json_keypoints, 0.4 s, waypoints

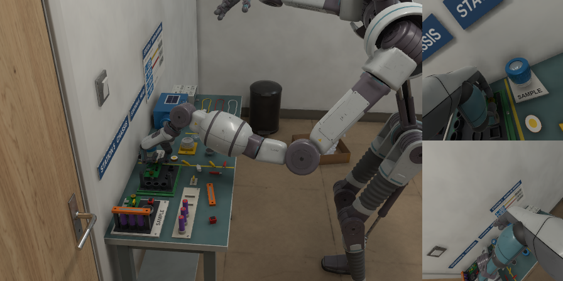R 604 25 1372, 46 73 -51, 70 -65 -30, 119, tips 21 -14 152, 30 130 154, 6 130 155. L 878 230 830, 1 0 -100, -98 -21 -1, 5, tips 24 -39 133, 27 -74 135, 8 -55 92. Base. Camera 504 1614 1807, 10 -85 -52, -99 -11 -1
{"right": {"points": [548.9, -62.3, 1434.1, 555.2, 70.1, 1393.4, 652.0, -20.4, 1351.4], "thumb": [21.3, -13.6, 151.9], "index": [29.9, 129.6, 153.6], "middle": [5.7, 130.2, 154.5]}, "left": {"points": [877.2, 230.1, 950.0, 866.0, 227.7, 829.9, 890.0, 232.8, 830.1], "thumb": [24.3, -39.4, 132.7], "index": [26.9, -74.1, 135.1], "middle": [8.5, -54.5, 92.5]}, "base": [0.0, 0.0, 0.000]}

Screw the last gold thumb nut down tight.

{"right": {"points": [548.7, -61.7, 1434.2, 555.1, 70.7, 1393.5, 651.8, -19.9, 1351.5]}, "left": {"points": [879.0, 230.2, 949.7, 869.9, 231.8, 829.7, 889.7, 229.3, 829.8], "thumb": [24.7, -47.1, 129.9], "index": [27.9, -64.9, 131.8], "middle": [8.5, -53.8, 85.5]}, "base": [0.0, 0.1, 0.000]}
